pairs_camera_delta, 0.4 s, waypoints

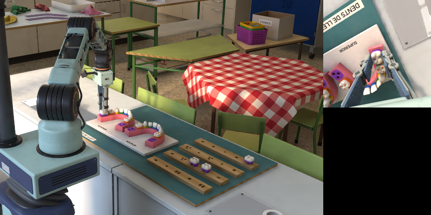R -258 4 2137, -2 93 37, -49 -34 81, 26. Base. Camera 882, 2 -93 -37

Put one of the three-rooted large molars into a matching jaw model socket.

position x=+0 y=+5 z=+1 rotation rx=-0.3 ry=+0.0 rz=-0.1 grip=-6 | base forward=+0 left=+0 turn_left=+0.0
